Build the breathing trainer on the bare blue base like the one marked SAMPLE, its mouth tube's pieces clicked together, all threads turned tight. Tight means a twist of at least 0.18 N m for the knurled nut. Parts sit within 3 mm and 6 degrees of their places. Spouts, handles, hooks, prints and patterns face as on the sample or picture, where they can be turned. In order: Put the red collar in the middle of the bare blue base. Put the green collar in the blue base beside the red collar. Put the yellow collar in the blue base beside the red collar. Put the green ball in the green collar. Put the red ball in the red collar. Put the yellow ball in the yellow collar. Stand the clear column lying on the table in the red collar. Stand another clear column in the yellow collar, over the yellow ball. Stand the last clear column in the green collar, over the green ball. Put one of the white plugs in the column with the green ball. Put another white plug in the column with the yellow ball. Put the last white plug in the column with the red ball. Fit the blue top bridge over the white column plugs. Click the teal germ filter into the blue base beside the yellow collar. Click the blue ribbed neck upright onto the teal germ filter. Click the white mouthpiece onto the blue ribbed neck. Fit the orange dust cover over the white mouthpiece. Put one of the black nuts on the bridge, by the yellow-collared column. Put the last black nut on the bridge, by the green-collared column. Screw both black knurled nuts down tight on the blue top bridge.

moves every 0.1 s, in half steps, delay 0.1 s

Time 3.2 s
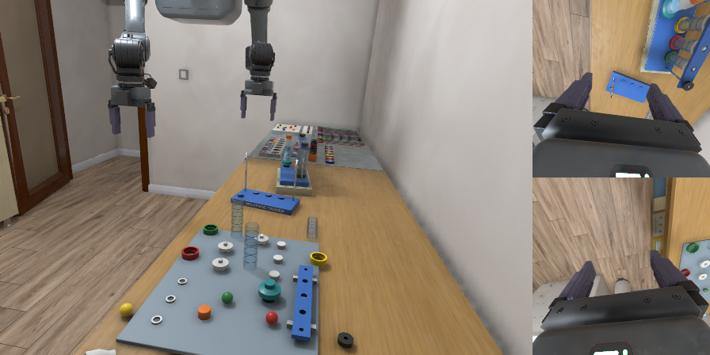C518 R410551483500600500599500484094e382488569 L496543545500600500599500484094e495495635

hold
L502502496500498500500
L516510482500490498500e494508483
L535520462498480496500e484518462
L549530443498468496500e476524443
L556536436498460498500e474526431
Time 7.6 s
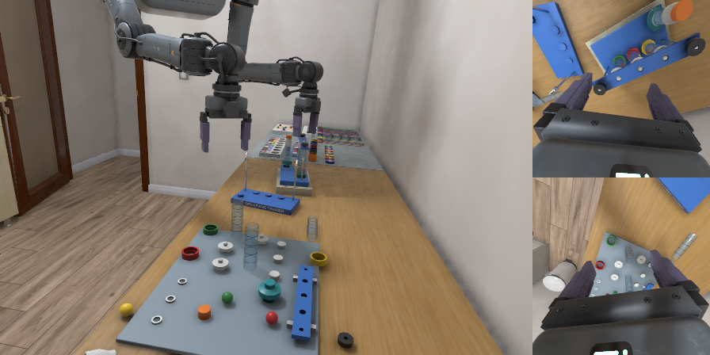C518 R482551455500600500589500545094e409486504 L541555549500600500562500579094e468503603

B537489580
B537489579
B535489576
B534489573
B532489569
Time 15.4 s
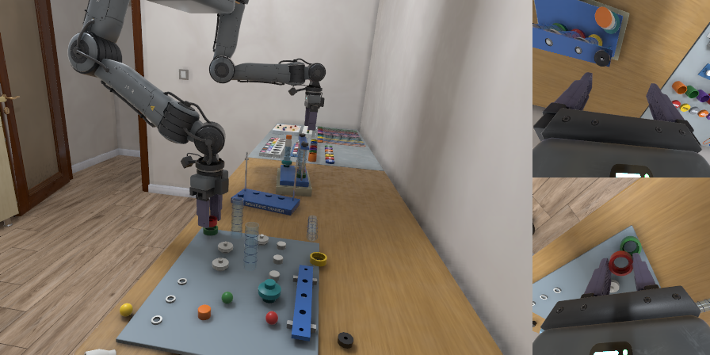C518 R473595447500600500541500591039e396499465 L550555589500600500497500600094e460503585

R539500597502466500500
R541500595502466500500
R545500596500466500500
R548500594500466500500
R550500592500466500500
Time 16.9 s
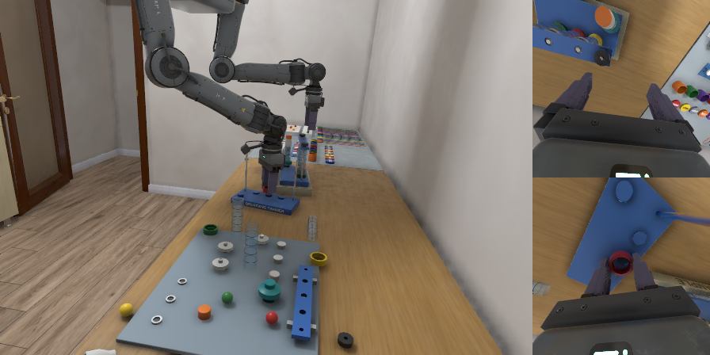C518 R510597511500600500460500591039e439503471 L550555589500600500497500600094e460503585

hold
hold
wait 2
R500508502
R498516504498500502500
R500516504
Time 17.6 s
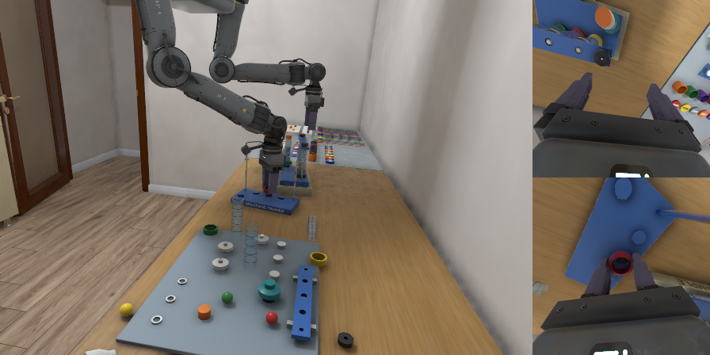C518 R510599511500600500460500592039e440503472 L550555589500600500497500600094e460503585

R502512502
R500510500
R498508500
R500504500
hold
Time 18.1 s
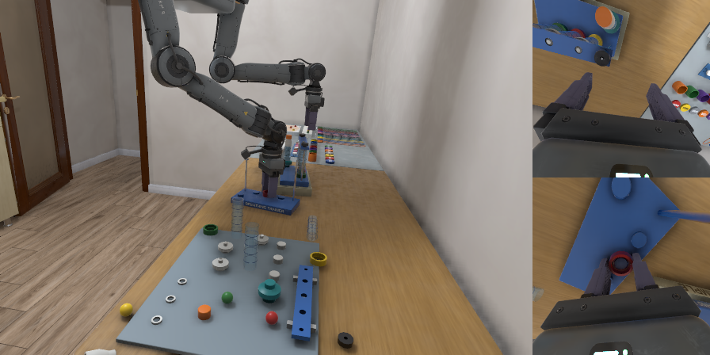C518 R510601512500600499460501592039e442503472 L550555589500600500497500600094e460503585

hold
R498502500500500500510
R498502500500500500508
hold
hold
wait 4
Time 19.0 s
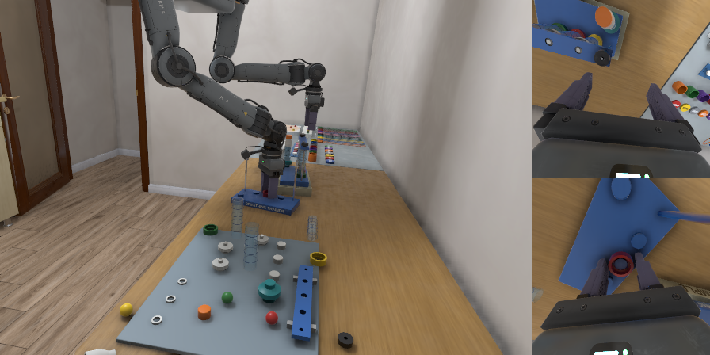C518 R510602512499600499460500591047e442503472 L550555589500600500497500600094e460503585

R500490498
R500474498
R490464483500504500505
R475464457500508500500
R459478433500512500500
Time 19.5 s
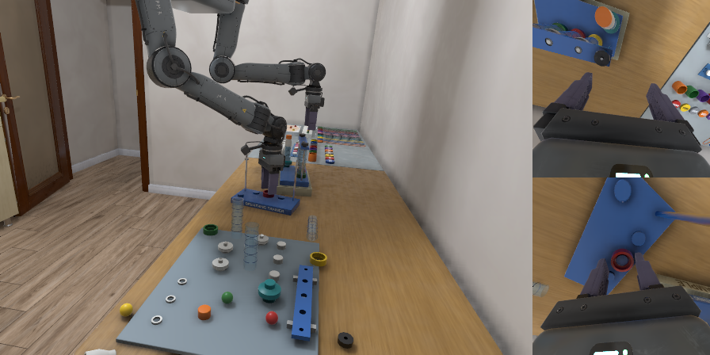C518 R508596509500600500462500592047e434504468 L550554589500600500497500600094e460503585

R453494420500516500500
R449502416500518500500
R449504416500518500500
R449504414500516500500e439490469
R449504414500516500500
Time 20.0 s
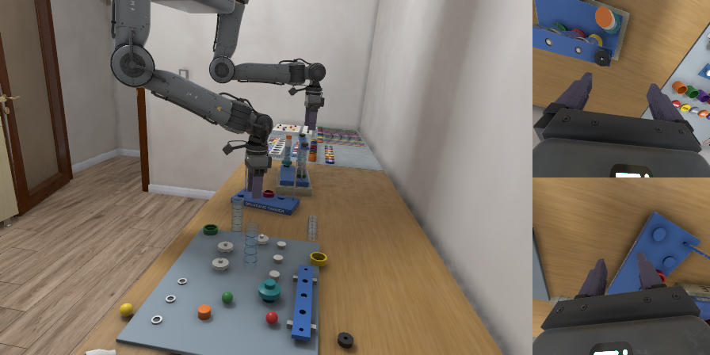C518 R495594487500600500476500597052e416503459 L550555589500600500497500600094e460503585

R449504414500518500500
R449506416500518500500
R449506416500516500500
R451504416500516500500
R451504418500518500500
